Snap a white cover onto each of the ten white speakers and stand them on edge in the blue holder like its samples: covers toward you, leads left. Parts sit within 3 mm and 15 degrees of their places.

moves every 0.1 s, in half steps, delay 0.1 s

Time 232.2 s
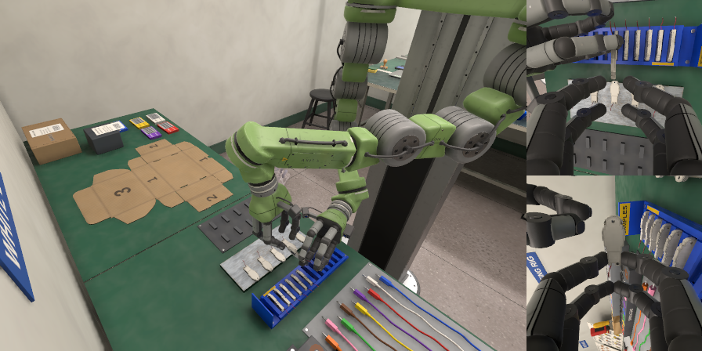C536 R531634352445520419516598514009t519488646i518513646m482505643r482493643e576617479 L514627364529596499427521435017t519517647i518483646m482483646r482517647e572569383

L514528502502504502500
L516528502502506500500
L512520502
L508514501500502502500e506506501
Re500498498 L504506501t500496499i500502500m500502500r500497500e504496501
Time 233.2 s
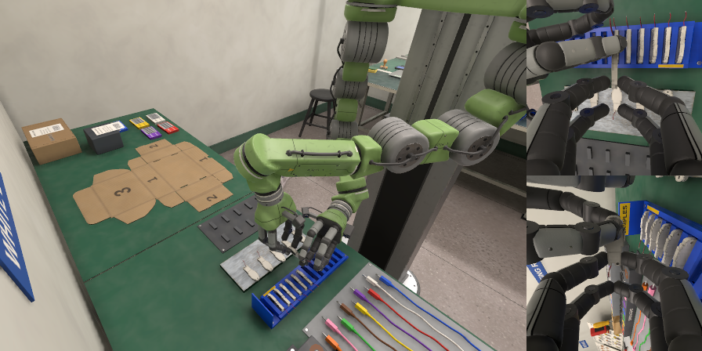C536 R531634352445520419516598514009t519488646i518513646m482505643r482493643e576617479 L517634365527596498425520438006t519510647i518488647m482487646r482512647e575574384

Lt500498500i500505500m500504500r500495500
Lt500501500i500500499m500504500r500495500
Li500500499m500504500r500496500
Lm500505500
Rt500507497i500488495m500495498r500505498 Lt500495498i500507498m500504498r500495497
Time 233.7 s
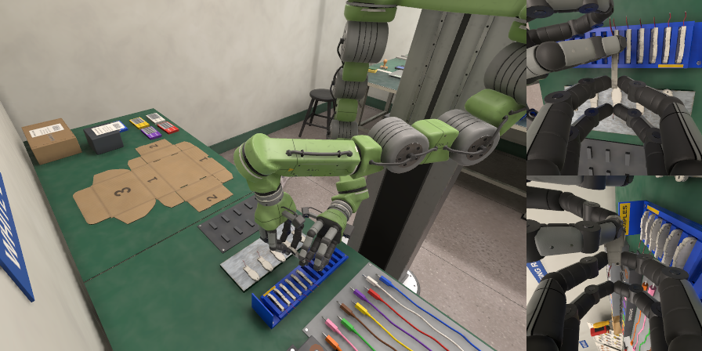C536 R531634352445520419516598514009t519488646i518513646m482505643r482493643e576617479 L517633365527596498425520438005t519510647i518489647m482492647r482506647e575574384

Rt500502499i500496498m500498499r500502499 Lt500491496i500513495m500509495r500490494
Rt500499500i500501500m500501500r500499500 Lt500487495i500518492m500514492r500484491
Rt500499500m500501500r500499500 Lt500487495i500517492m500515492r500484492
Rt500498500i500502500m500502500r500498500 Li500517492
Rt500498500i500502500m500502500r500498500
Rt500497500i500504500m500503500r500497500
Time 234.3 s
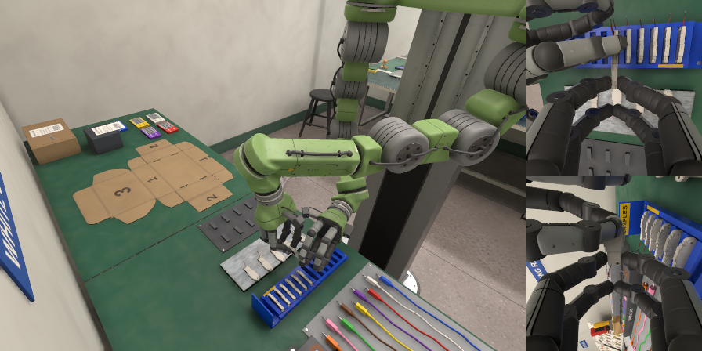C536 R531634352445520419516598514013t519486646i518515646m482507643r482492643e576617479 L517633365527596498425520438001t519508647i518491646m482494646r482504646e575574384

Rt500497500i500502500m500506501r500495501 Lt500489494
Rt500497500i500502500m500508502r500494502
Rm500508502r500494502
Rm500506502r500495502
hold
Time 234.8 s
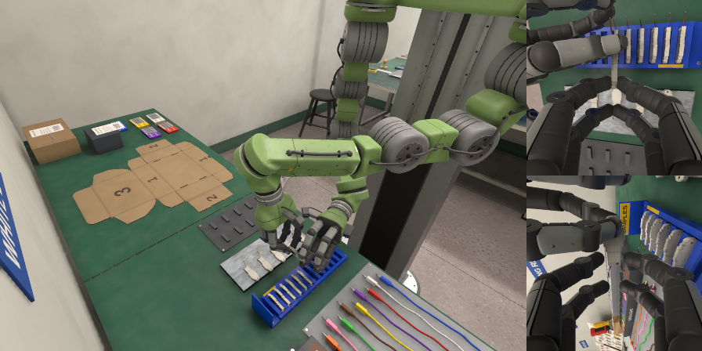C536 R531634352445520419516598514020t519482646i518518646m482515645r482485645e576617479 L517633365527596498425520438001t519508646i518491646m482494646r482504646e575574384

R504498502m500502501r500497501
R511498511
R519498527
R536498551
R545496574
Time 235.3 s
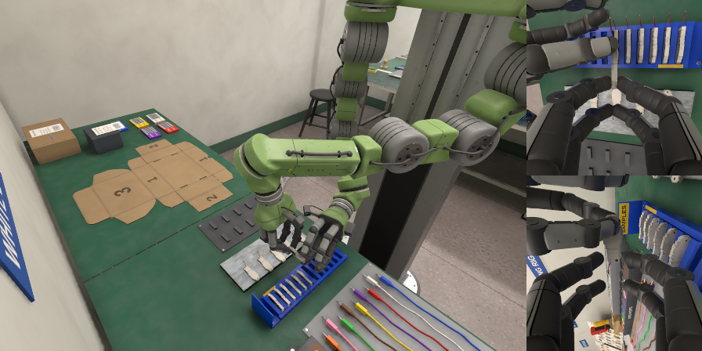C536 R533634355445521419516598514021t519481646i518519646m482518646r482481646e576617482 L517634365527596499425520438001t519508646i518491646m482494646r482504646e575574384

R515494599
R473490615498502500500
R439488611499518492500
R423488595501538480500
R420486570502560470500
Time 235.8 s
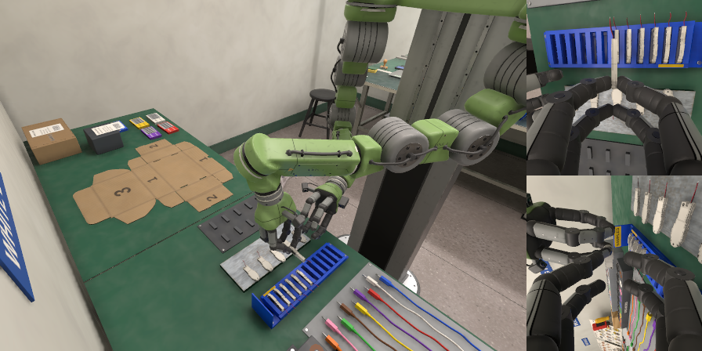C536 R531633380442522422519597514021t519481646i518519646m482518646r482481646e580611505 L517633365527596498425520438001t519508646i518491646m482494646r482504646e575574384

R427488553503574462500
R432488540502576450500
R437490534500572441500 L504500499
R444490527497568433500 L515502494499500506500
R447492521495564429500 L528506489498500512500
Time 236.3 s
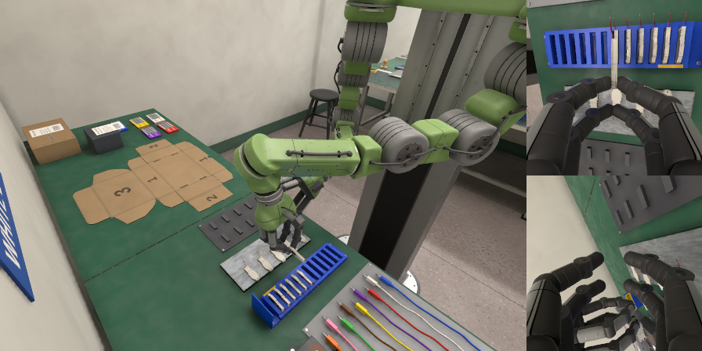C536 R511631395422551464557582492021t519481646i518519646m482518646r482481646e580611491 L517634365527596498425520438001t519508646i518491646m482494646r482504646e575574384

R450492516493564427500 L539514493497498524500
R450492512496560425500 L542520501496496532500
R455494506500546419500 L541526511495494536500
R462498501505530418500 L534530515496494534500
R477504489503516432500 L524532513497496524500
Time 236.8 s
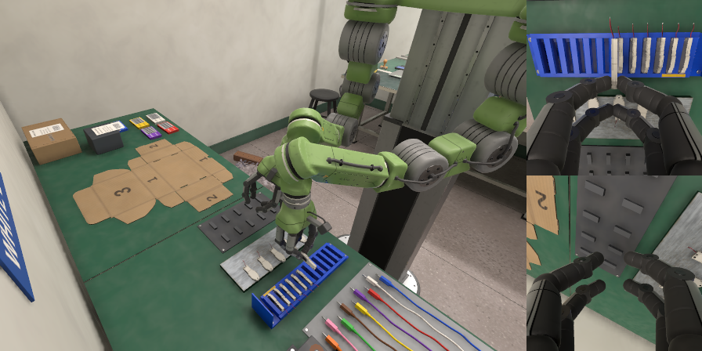C536 R498631400462592496582531452021t519481646i518519646m482518646r482481646e565603460 L525638364505600495424501435001t519508646i518491646m482494646r482504646e595591387

R496508481502510450500 L513528510498498514500
R506508487502504472500 L505516505499500508500
hold
hold
R504500501
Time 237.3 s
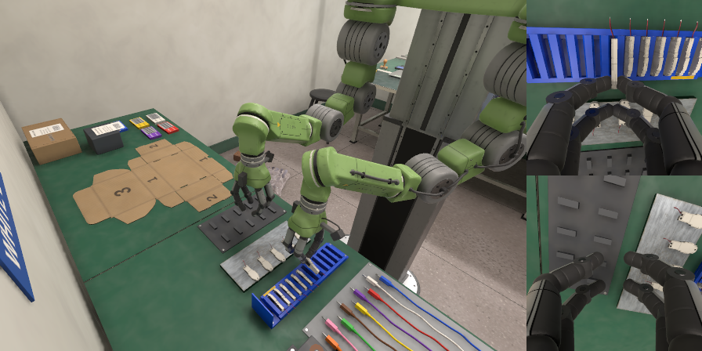C536 R496633397500600500584500445021t519481646i518519646m482518646r482481646e550592449 L528644366491599494426489434001t519508646i518491646m482494646r482504646e606600390

hold
L500502500
L502512500
L502522498498502500500
L504524499
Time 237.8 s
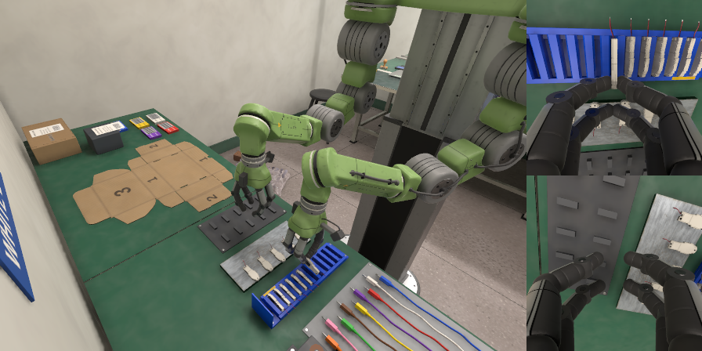C536 R497633397500600500584500445021t519481646i518519646m482518646r482481646e550593449 L528645366492599494426490434001t519508646i518491646m482494646r482504646e606601390

L504520501498502500500
L502514500
L502510500
L504506497
hold
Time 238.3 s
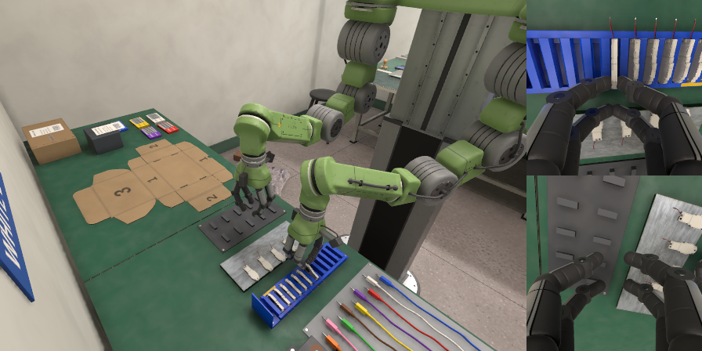C536 R497633397500600500584500445021t519481646i518519646m482518646r482481646e550593449 L528650366492599493425489435001t519508646i518491646m482494646r482504646e606603390

L504500497
Lt500491496i500514493m500512494r500488494
L504500499t500497499i500506498m500505498r500495498
L506500501t500501500i500499500m500499500r500501500
Lt500501500m500499500r500501500
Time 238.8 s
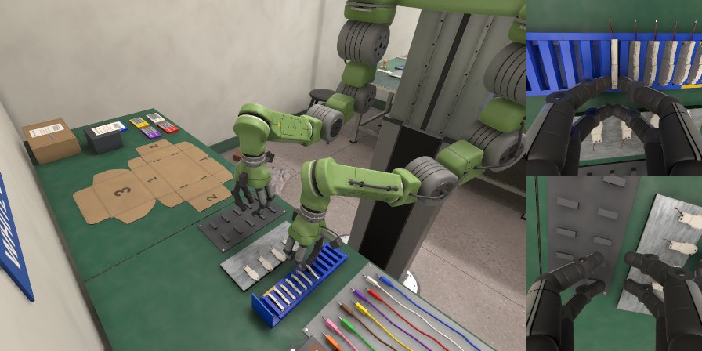C536 R497633397500600500584500445021t519481646i518519646m482518646r482481646e550593449 L528650365492599492425489435002t519509647i518491646m482493646r482505646e607603390

Lt500501500i500498500m500498500r500502500
L504492501t500501499i500497500r500502499
R502498498500504500500t500501500i500499500r500501500 L504478499i500498500
R504500482502524502500t500503499i500496499m500496499r500504499 L514446488500500498500t500506499i500493500m500493500r500509500
R505504460503548506500t500501500i500500501m500500501r500501500 L526418473502500496500t500506500i500495500r500509501
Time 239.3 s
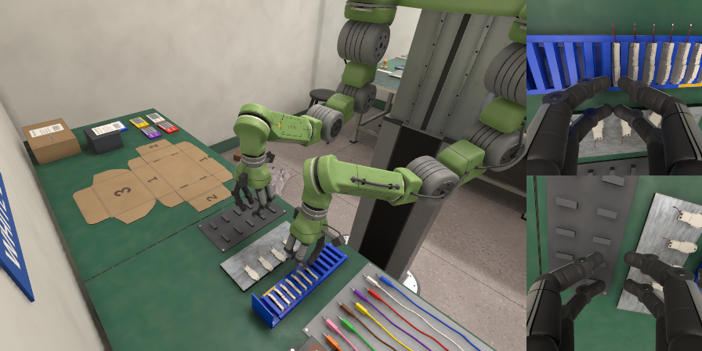C536 R497633397500600500582500443020t519482646i518518646m482518646r482481646e550593449 L529647365492599492425489435007t519511646i518488646m482491646r482508645e607602390

R508506439505570511500t500503499i500496499m500495499r500504499 L540410453504500497500r500508501
R510506427506586513500t500499501i500501501m500501501r500499501 L555420437505498495500m500497501
R510506421504594515500m500501500 L562432427505498495500
R510508421502596516500 L564440424505498495500
R510510423499596520500 L569446422505500493500m500499500e518444472
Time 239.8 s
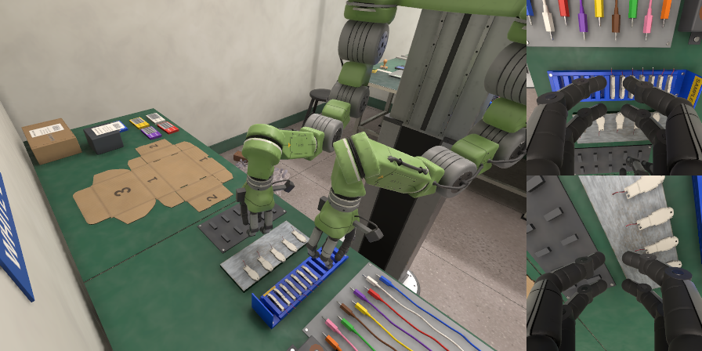C536 R499636377491599509515511402018t519482647i518517647m482517646r482483647e547595432 L543625348495600496425494434017t519517646i518484646m482484647r482517646e611590384

R508510422499596522500i500501500 L569452422505500493500e520438472
R508514422497594524500e497478431 L559462435503498492500e513450476
R508516424495590526500 L545474451503498494500
R508520439493574523500 L525484475
R506520456494554517500 L509494491
